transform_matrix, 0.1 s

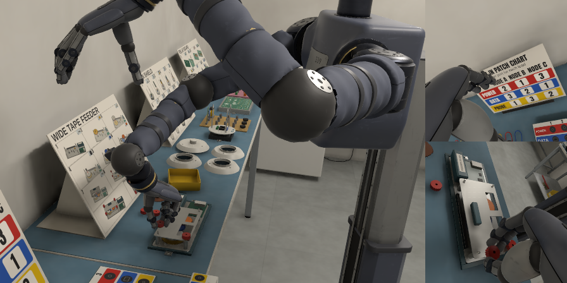R 450 -18 76, 0 0 -100, -82 -57 0, 13, tips 15 33 124, 24 61 125, 6 61 125, -10 41 57, -22 41 52. L 560 253 503, 0 0 -100, -100 0 0, 96, tips 15 12 123, 21 -106 124, 4 -106 125, -13 -107 122, -28 -104 102. Base. Camera 475 1068 699, -12 -93 -35, -99 10 7
right matrix: 0.569 -0.822 0.004 0.450 -0.822 -0.569 0.002 -0.018 0.001 -0.005 -1.000 0.076; gripper: 0.013; thumb: 0.015 0.033 0.124; index: 0.024 0.061 0.125; middle: 0.006 0.061 0.125; ring: -0.010 0.041 0.057; little: -0.022 0.041 0.052
left matrix: 0.000 -1.000 0.000 0.560 -1.000 0.000 0.000 0.253 0.000 0.000 -1.000 0.503; gripper: 0.096; thumb: 0.015 0.012 0.123; index: 0.021 -0.106 0.124; middle: 0.004 -0.106 0.125; ring: -0.013 -0.107 0.122; little: -0.028 -0.104 0.102
base: 0.000 0.000 0.000

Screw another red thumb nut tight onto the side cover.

right matrix: 0.604 -0.797 0.002 0.450 -0.797 -0.604 -0.004 -0.023 0.005 0.000 -1.000 0.076; gripper: 0.000; thumb: 0.017 0.051 0.117; index: 0.023 0.052 0.122; middle: 0.006 0.051 0.121; ring: -0.011 0.042 0.056; little: -0.021 0.041 0.051
left matrix: 0.000 -1.000 0.002 0.560 -1.000 0.000 0.000 0.254 0.000 -0.002 -1.000 0.503
